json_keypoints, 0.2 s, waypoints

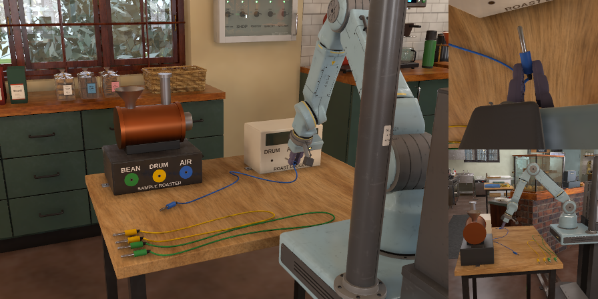R 591 -59 869, 44 1 -90, 2 -100 0, 12. Camera -625 671 1344, 88 -36 -30, -38 -93 0
{"arm": {"points": [538.2, -59.9, 976.4, 590.7, -42.8, 868.7, 591.5, -75.3, 868.8]}}

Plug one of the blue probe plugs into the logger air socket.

{"arm": {"points": [548.5, -78.0, 962.7, 602.8, -67.8, 855.7, 602.7, -87.8, 855.6]}}
